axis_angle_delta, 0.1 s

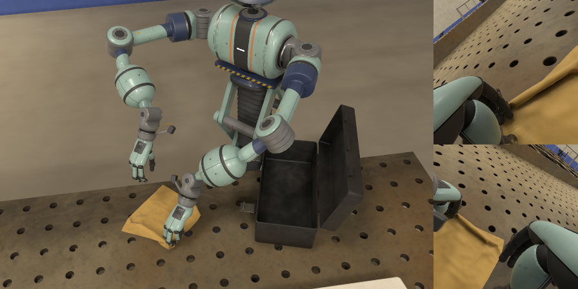R 597 -69 141, -6 0 -100, 99 14 -6, 36, tips 15 21 124, 24 72 126, 6 72 125, -10 40 66. L 676 120 15, 5 1 -100, -99 -11 -5, 23, tips 15 -31 123, 24 -69 126, 6 -69 125, -10 -40 66. Camera 1162 731 1212, -54 -45 -71, -61 79 -4

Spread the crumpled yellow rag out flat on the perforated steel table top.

right position: 0.1 0.0 -0.1; rotation: -0.13 0.99 -0.07 0.1; gripper: 3.6; thumb: 0.0 0.0 0.0; index: 0.0 -0.1 0.0; middle: 0.0 0.0 0.0; ring: 0.0 0.0 0.0
left position: 0.0 0.1 -0.7; rotation: 0.31 0.94 -0.10 0.4; gripper: 4.3; thumb: -0.1 1.8 0.2; index: 0.0 -0.2 0.0; middle: 0.0 -0.3 0.0; ring: 0.0 0.0 0.0
